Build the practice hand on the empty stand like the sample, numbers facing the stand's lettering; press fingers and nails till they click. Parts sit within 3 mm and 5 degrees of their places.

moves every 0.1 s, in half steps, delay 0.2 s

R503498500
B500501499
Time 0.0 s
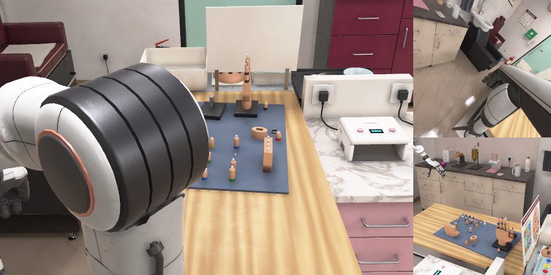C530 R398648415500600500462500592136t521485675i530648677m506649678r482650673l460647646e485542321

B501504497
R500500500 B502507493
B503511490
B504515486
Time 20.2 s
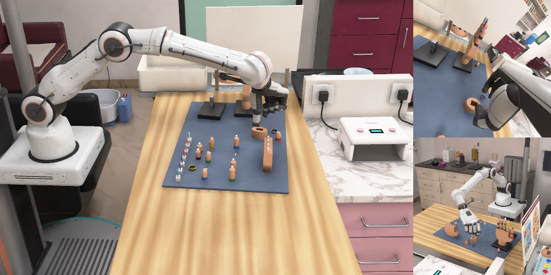C530 R546689598502600504547495588025t523534659i523600659m509561604r486557593l470556583e433607579

R497498500500500500500
hold
R499498501
Rt502500500
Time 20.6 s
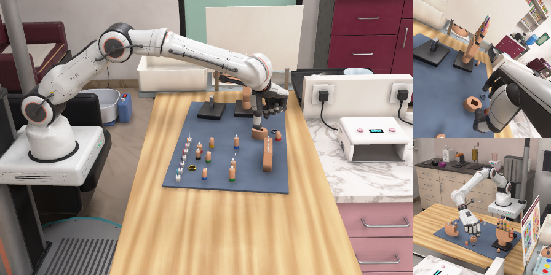C530 R546690598503600504546495588034t520528662i522605664m509561606r486557593l469555584e433607579

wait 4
R496496498
hold
hold
hold
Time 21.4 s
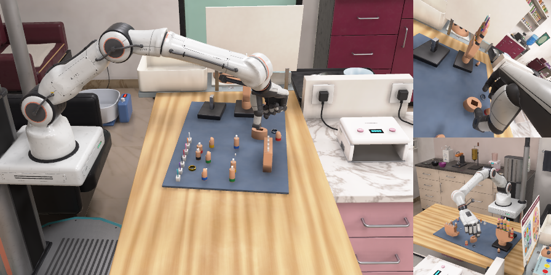C530 R546690598503600504546495588033t522528662i522605664m509561606r486557593l469555584e433607579

R496512498500494500500
R493524495500490500500
R493528495500490500500
R495518497500494500500
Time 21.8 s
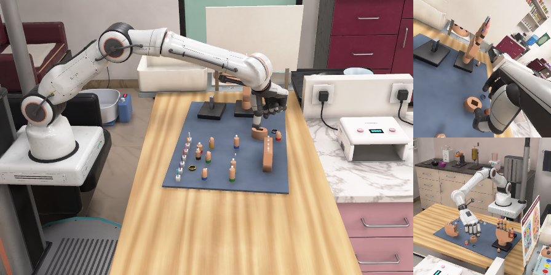C530 R546691598503600504545495589033t522528662i522605664m509561606r486557593l469555584e433608579

R496518498
R499520499500498500500
R497518500
R497514500
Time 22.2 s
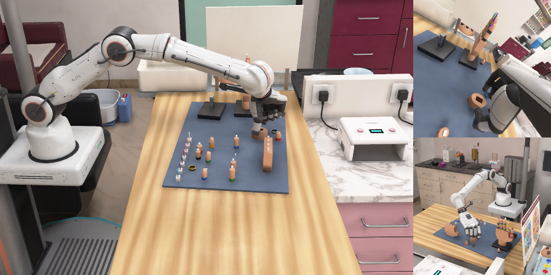C530 R545696597502600504541496591033t522528662i522605664m509561606r486557593l469555584e435610578

hold
hold
hold
Rt501502495i501498495
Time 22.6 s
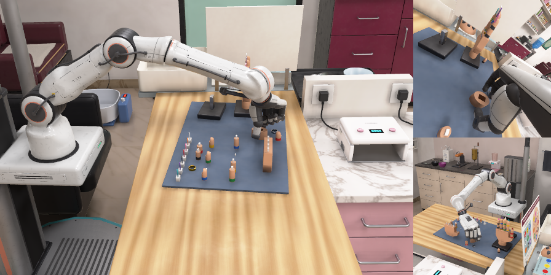C530 R545700598502600504540496592033t522528662i522605664m509561606r486557593l469555584e436611578

Rt501505493i501495493
Rt501504494
Rt501503497i501496497
Ri501496499
Rt501502500i501495500
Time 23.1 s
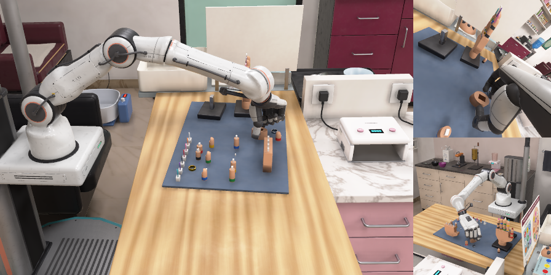C530 R545700597502600504540496592026t523533655i523600657m509561606r486557593l469555584e436611578

Rt500502500i500495500
Rt500505500i500495500
Rt500505500i500495500
Rt501504500i501495500
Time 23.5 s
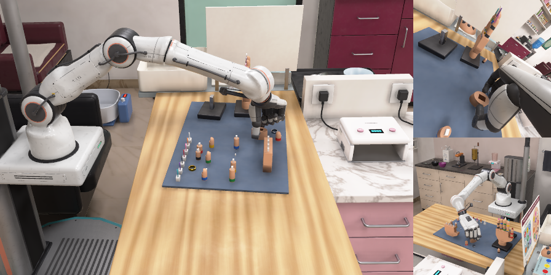C530 R545700597502600504540496592021t524535655i524594656m509561606r486557593l469555584e436611578

Rt500501499i500498499m500500499
Rt500505498i501494497m500500496r500500497l501501497
Rt501510496i502491495m500499495r500500496l501501496
Ri502490496m500500495r500500496
Rt501512496i502489496m500500495r500500496l501501496
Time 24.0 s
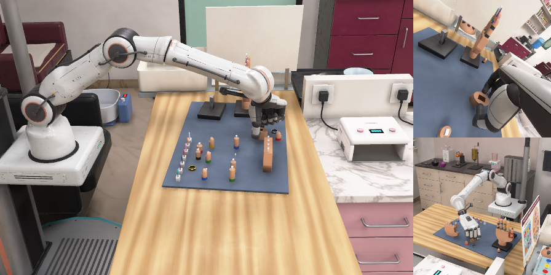C530 R545700597502600504540496592017t524538655i524592656m509561604r486557593l470555583e436611578

R499490499t501511497m500500495r500500496
R495482497500502500500m500500496r500501496l501501497
R481474490500510500500m500500496r500501496l500501497
R464468487500518500500m500500496r499501496l500501497
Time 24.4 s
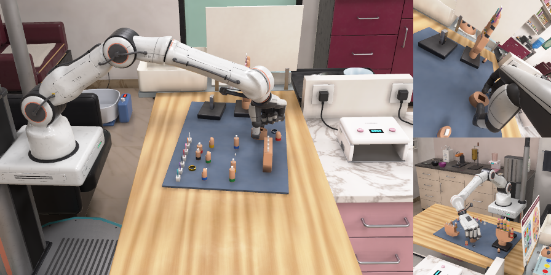C530 R545699597502600504540496592015t524539654i525591656m509561597r486557587l470557578e436611578

R451458496501524499500
R444452510501530499500m500501497r499501497l500501497
R443450524500534500500
R447450534499536501500m500502498r500502498l500501498
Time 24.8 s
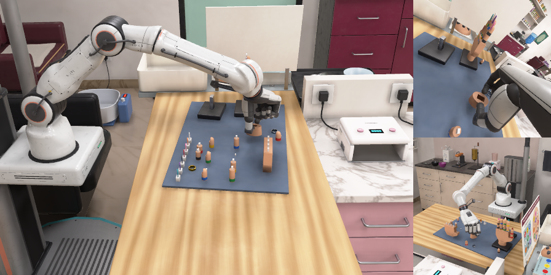C530 R539693596503600504551495586015t524540655i525590656m509561592r486558582l470558575e426599579

R452454543499538501500
R458456546499538501500
R458458549500538500500
R461460549499536499500
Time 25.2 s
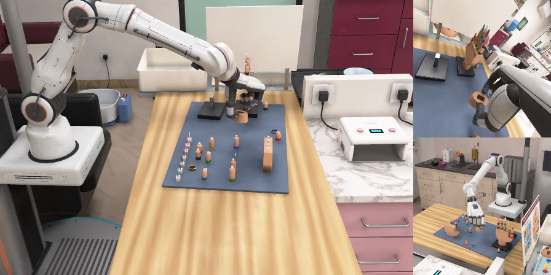C530 R528682603504600503573495568016t524540655i525590656m509563589r486560580l469559572e407584585

R465466548499534499500
R469470546499534501500
R472474544500532503500
R474474542500530500500
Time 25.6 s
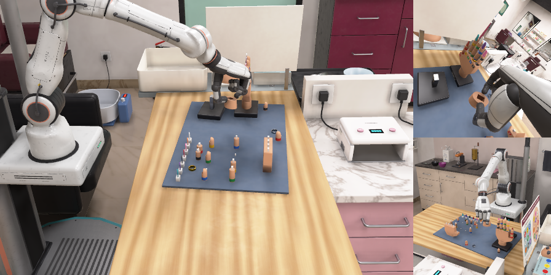C530 R520674613506600502589494546016t524540655i525590656m509563589r486560580l469559572e391577590

R475478541500528500500
R475480544500528500500
R476484543500528500500
R476484545500530500500
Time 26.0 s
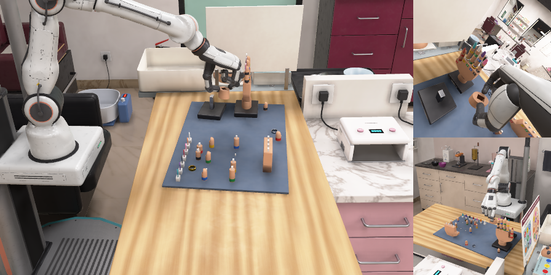C530 R514669623506600501597494524016t524540655i525590656m509563589r486560580l469559572e382575592

R473488551499532501500
R473494557499532501500
R474508555500534500500
R477522553500534500500
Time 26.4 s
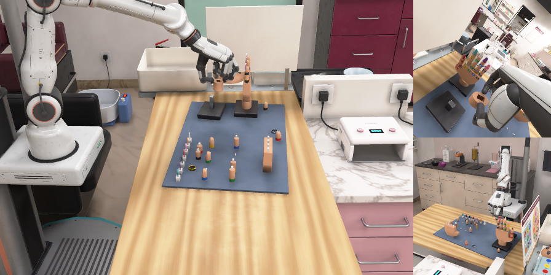C530 R509666634506600500600494502016t524540655i525590656m509563589r486560580l469559572e378574595

R482534540500528500500
R489540523500522500500
R494536508500514500500
R497524503500508500500
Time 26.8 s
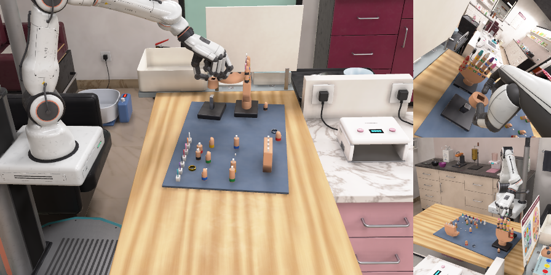C530 R504671646506600499598494479016t524540655i525590656m509563589r486560580l469559572e381575600

R497510500
hold
hold
hold
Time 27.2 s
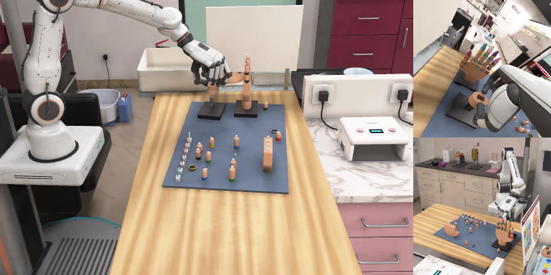C530 R504677647506600498596494471016t524540655i525590656m509563589r486560580l469559572e384576602

R500498497
hold
hold
R497498497500502500500
hold
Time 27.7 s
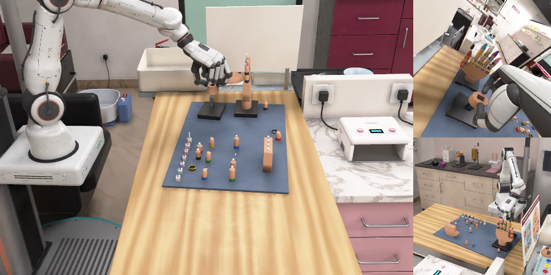C530 R504677647506600498596494471016t524540655i525590656m509563589r486560580l469559572e384576602

hold
R496502496506496495500
R495508494512494489500
R495508491515496489500
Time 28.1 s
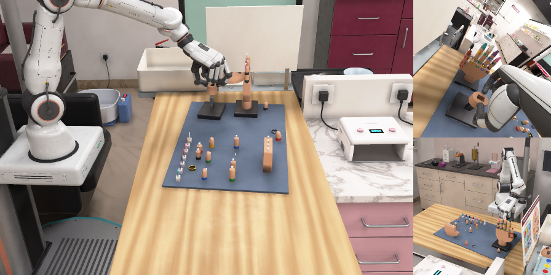C530 R504677647506600498595494471016t524540655i525590656m509563589r486560580l469559572e384576602

R495508494512496492500
R496510496506498495500
R497512497
R499512499
